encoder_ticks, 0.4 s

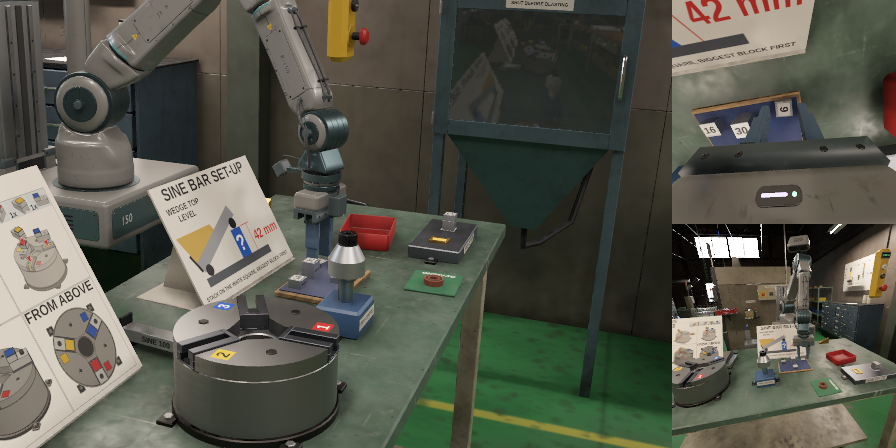R joints -12 40 -17 111 21 32 -11, 534 -10 36, 0 0 -100, 14 99 0, 37. Torso joints 541. Base. Camera 1013 -1320 519, -31 90 -29, 94 33 4
1907,2504,1853,3314,2285,2410,1928,37,541,0,0,2048

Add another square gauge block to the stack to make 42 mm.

1914,2517,1861,3314,2290,2396,1922,37,541,0,0,2048
